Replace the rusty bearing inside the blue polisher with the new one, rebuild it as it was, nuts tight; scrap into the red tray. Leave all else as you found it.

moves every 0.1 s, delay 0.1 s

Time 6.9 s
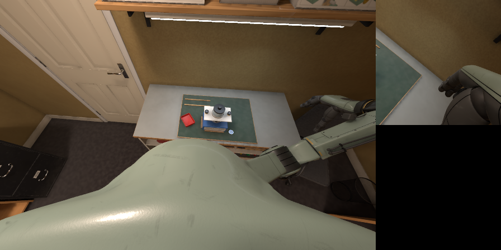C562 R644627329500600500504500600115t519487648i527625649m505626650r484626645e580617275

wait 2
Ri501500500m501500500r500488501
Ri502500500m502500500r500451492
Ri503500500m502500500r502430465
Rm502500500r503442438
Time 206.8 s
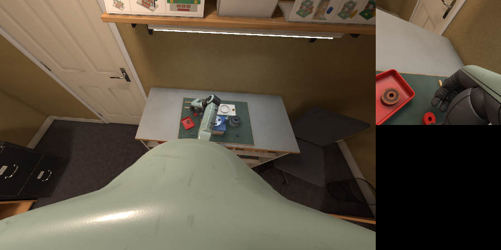C562 R515715395500600500430500572031t519531649i530581650m508582650r487548580e514651295

hold
R500506500
R500513500t500501500i500497500m500499500
R500515501t500505500i500494500m500495500
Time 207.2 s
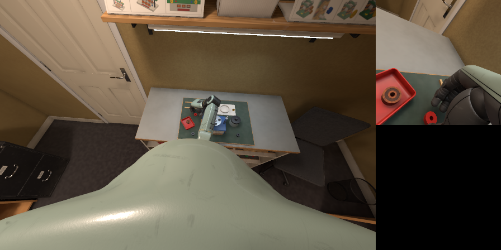C562 R515718395500600500431500572030t519531649i530581650m508581650r487548580e514651296

R500513500i500493500m500492500
R500508500t500505500i500493500m500495500
Rt500504500m500495500
Rt500503499i500497499m500499499r500500499
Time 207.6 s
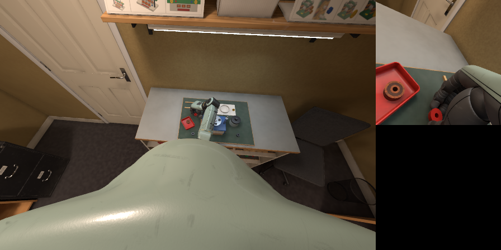C562 R515722395500600500431500572019t519536649i531573651m508575650r487548580e514650296

Rt501509497i499495498m500496498r500500497
Rt502515495i499493497m500494497r500500496
Rr500500496
Rt501514496i499492497m500493497r500500496
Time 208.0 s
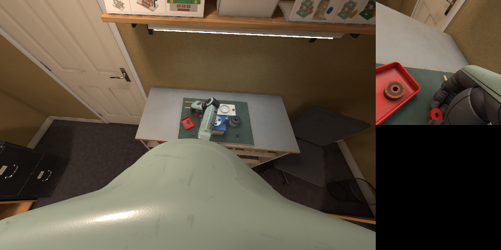C562 R515722395500600500431500572017t520538648i531573650m508574649r487548576e514650296

R500492500r500500497
R501482499501499500500r500500497
R504469497500496500500m499493498r500501497
R508458493500494500500
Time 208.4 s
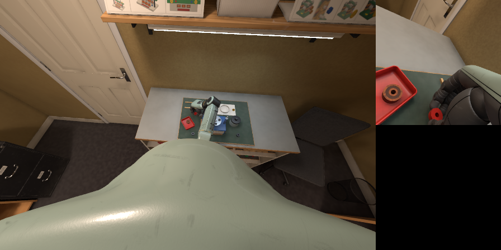C562 R516714394500600500429500570016t519538648i531573650m508574649r487549572e514651295

R516452489500493500500r500501497
R523454484499493501500
R528457480499493501500r500501498
R532461477499492500500
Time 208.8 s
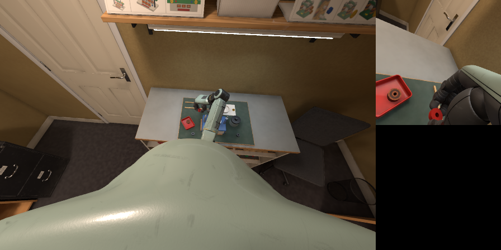C562 R525694388500600501422499562016t519538648i531573650m508573650r487550569e519651294

R535464475499492500500r500502498
R536466474499493500500
R536473473499493500500
R536481474498493500500
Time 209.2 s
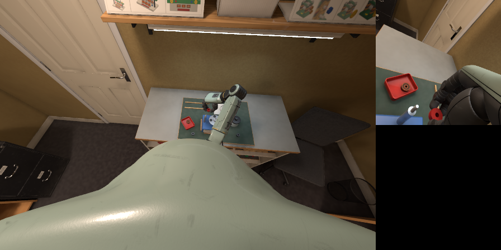C562 R540680376500600502415499553016t519538648i531573650m507573650r486552567e526649293

R530497479498494500500
R522514485499495500500
R512522491499496500500
R504521496499497500500
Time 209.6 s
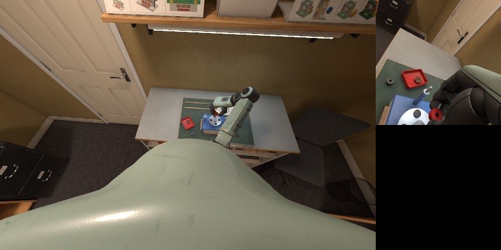C562 R549684369500600500412499547016t519538648i531573650m507573650r486552567e531648292

R501513499
R500505500
hold
hold
